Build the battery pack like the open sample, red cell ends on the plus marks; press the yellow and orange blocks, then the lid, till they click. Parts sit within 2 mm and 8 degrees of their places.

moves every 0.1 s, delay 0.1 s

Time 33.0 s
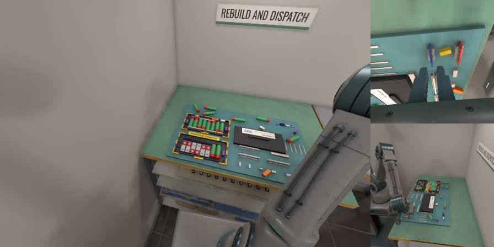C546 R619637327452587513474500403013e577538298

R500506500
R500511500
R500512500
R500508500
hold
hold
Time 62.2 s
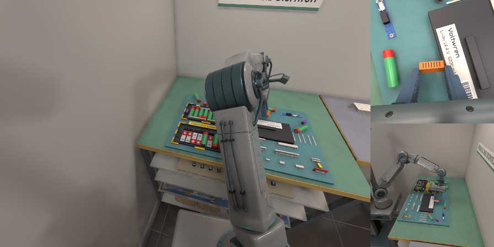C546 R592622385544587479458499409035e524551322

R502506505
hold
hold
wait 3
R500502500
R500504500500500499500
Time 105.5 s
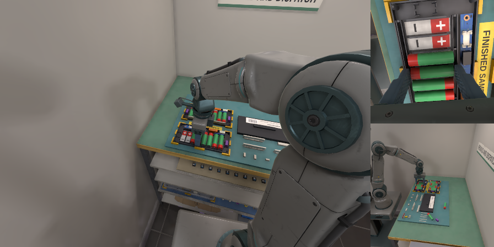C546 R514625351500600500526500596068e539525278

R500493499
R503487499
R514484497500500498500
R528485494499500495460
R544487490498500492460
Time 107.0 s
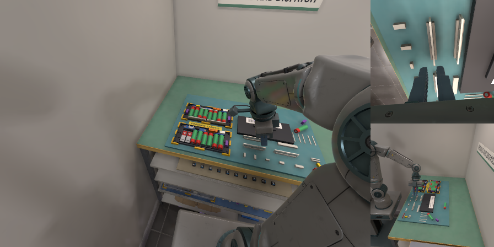C546 R579617337538592490526500596012e546523266

R546506490498499491500
R532506493498500494500
R519505497499500496500
R508504499
hold
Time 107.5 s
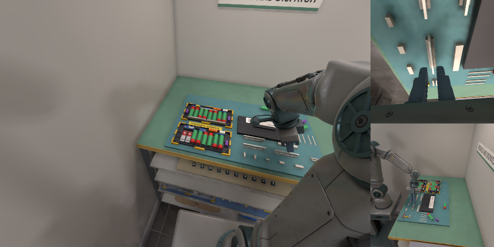C546 R597619333548587487526500597012e547523269

hold
hold
R500506500
R500511500
R500511500
R500507500
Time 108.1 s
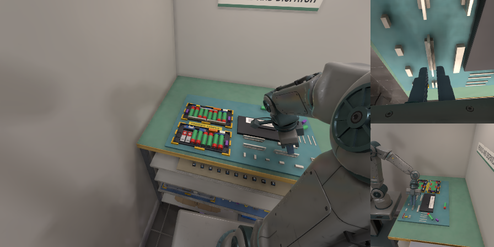C546 R597622333548587487526500597012e547523271

hold
hold
R500500500
R500500500500500500487
hold
hold
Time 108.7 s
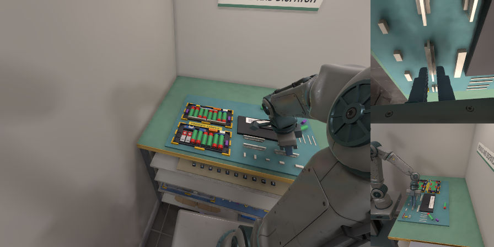C546 R597624333548587487526500597002e547523271

hold
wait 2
R500497500
R500493500
R500488500
R498485500
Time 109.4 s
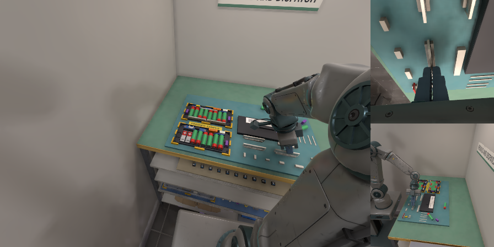C546 R597621333548587487526500597002e547523270

R487482501
R473482502500500501500
R456485504
R444489505500500502500
R437493505
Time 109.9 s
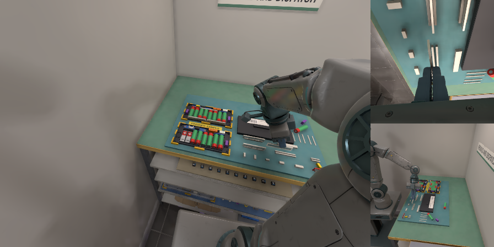C546 R578613335547587487526500597002e545523264

R435496505501501502500
R434499505501501502500
R434501505500500503500
R434504506500500503500
R436506506
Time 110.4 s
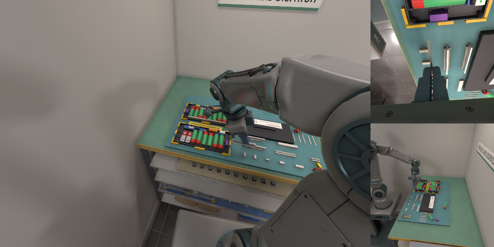C546 R548613337544589488526500597002e542523267

R444507505500500502500
R454508503500500502500
R469509502
R482508502
R493505501500500501500
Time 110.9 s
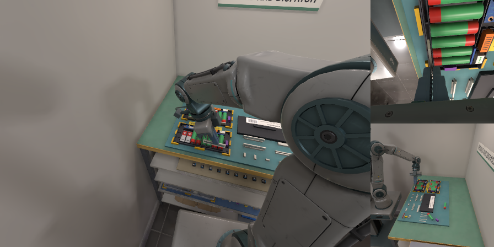C546 R528617338543590488526501597002e538524275

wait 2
R500500500
hold
R500501500
R501503500
R501505500
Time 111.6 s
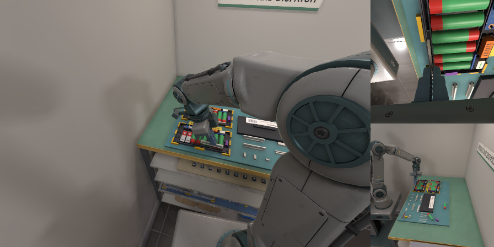C546 R527617338542590488526501597002e538524276

R501505500
R500505500
R500505500
R500505500
R500504500
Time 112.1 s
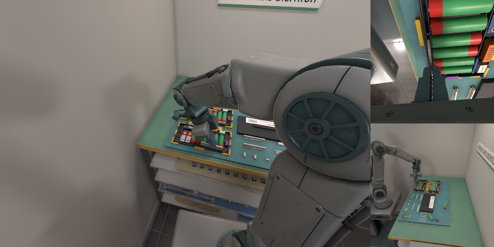C546 R527620338542590488526501597002e537525277

R500504500
R501502499
R502502499499500498500
R501502500499500495500
R499504501498500494500
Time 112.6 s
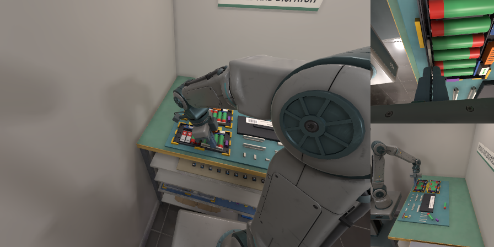C546 R527621338545589487526501597002e537525279

R499505501
R500504500
hold
R500501500
hold
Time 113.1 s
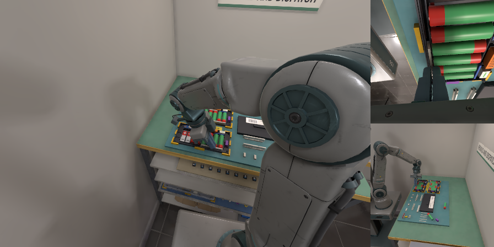C546 R527623338547587486526501597002e536526281

hold
R500500500500500500510
R500500500500500500506
R500497500
R500491500
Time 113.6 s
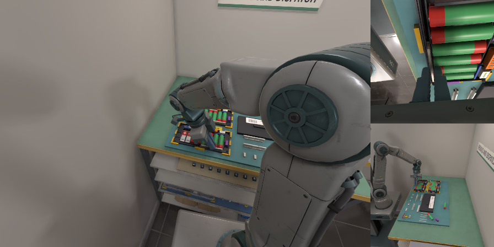C546 R527622338548587486526501597005e536526281

R507486502
R520483505
R536485510500500500508
R552490514
R562496517
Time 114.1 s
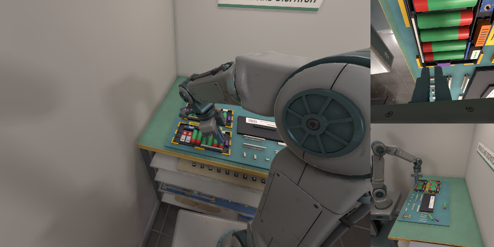C546 R540616342547587486526501597013e539524277

R566500518
R562503517501500499500
R555506515
R542507511
R526508508
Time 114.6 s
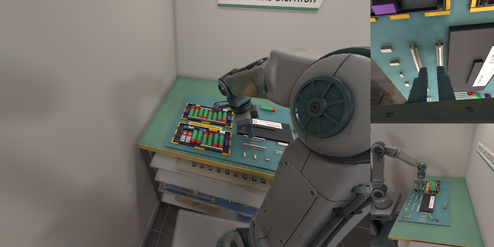C546 R569618350548587487526500596013e544525280

R513507504
R505504502
hold
hold
hold
R499506500
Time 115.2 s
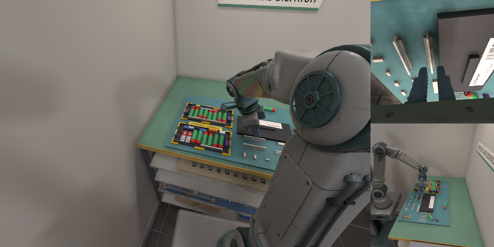C546 R572620351548587487526500597013e545526282

R499512499
R499512499
R500508499
R500504500
hold
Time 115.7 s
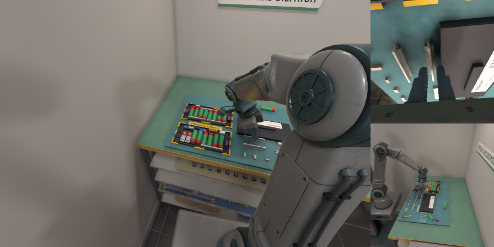C546 R572624351548587487526500597013e545526284

hold
R500500500500500500487
hold
hold
hold
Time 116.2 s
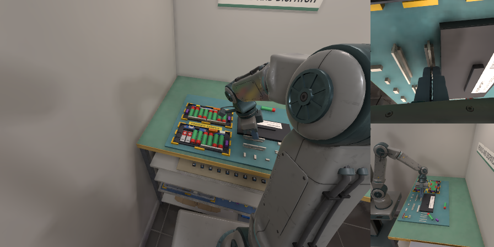C546 R572624351548587487526500597002e545526284

hold
hold
R500496500
R500492500
R500488500
R498486500
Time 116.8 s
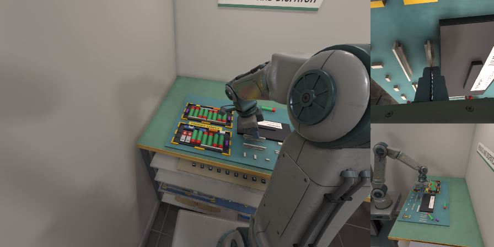C546 R572621351548587487526500597002e544526283

R489483502
R477480504500500501500
R462483507
R450488508500500502500
R442495509500500502500
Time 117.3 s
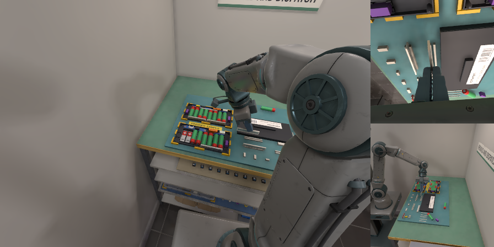C546 R558613353547587487526500597002e542525281

R441498510500500503500
R441501510500500503500e484506516
R442504510500500503500
R449507508501500502500
R460508507501500502500
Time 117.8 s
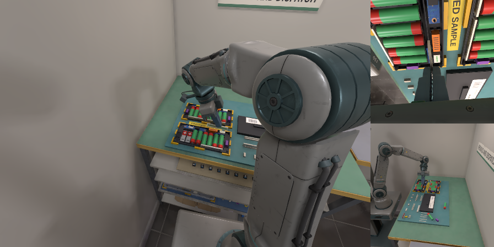C546 R529614358543589487526501597002e535528290

R473509504
R484508502
R494505501
hold
hold
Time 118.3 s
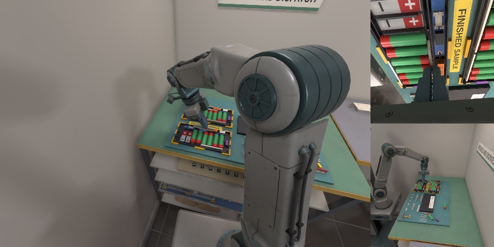C546 R521617359542590488526501597002e532530293

hold
R501501500
R501504500
R500506500
R500506500
R500505499
R500505499
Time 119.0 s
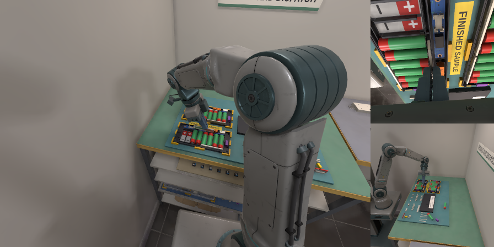C546 R521619359542590488526501597002e532530294

R500504500
R500504500
R501504500
hold
R502502500
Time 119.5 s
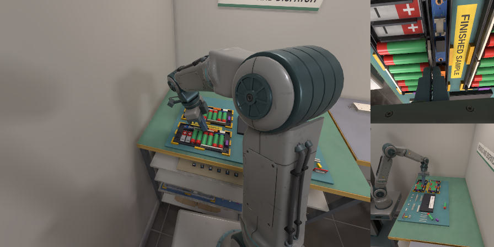C546 R521621359542590488526501597002e532531295

R501502500499500497500
R500503500499500494500
R499504500499500494500
R499505500
hold
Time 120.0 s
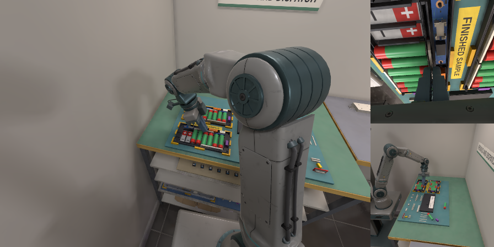C546 R521623359548587487526500597002e530532297

R500502500
hold
hold
R500500500499500501510
R500499500499500501506
R500494500500500500500
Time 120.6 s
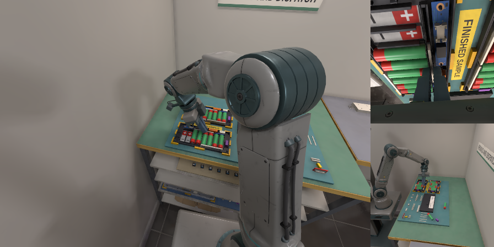C546 R521623359547587486526501597005e530532297

R502488501501501500500
R512485505501507502500
R525487512501514504540
R540490519503522506540
R548494523504528508540
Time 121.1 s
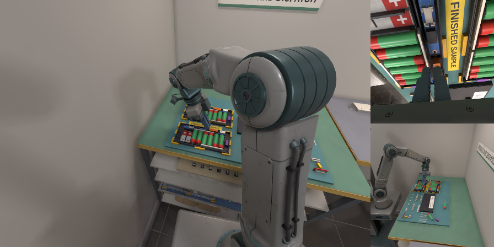C546 R530617363540590481542501591041e534532298

R554496525506531508534
R555498526507531508500
R555499526508531507500
R555500526508532506500
R555501526508532505500
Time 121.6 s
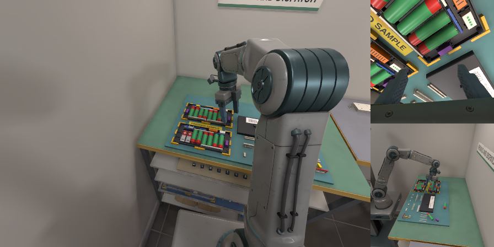C546 R554616375517596476580501560075e545535306

R554501526509531504500
R555502526510531502500
R554503526510531501500
R554504525510531501500
R553504525510530500500
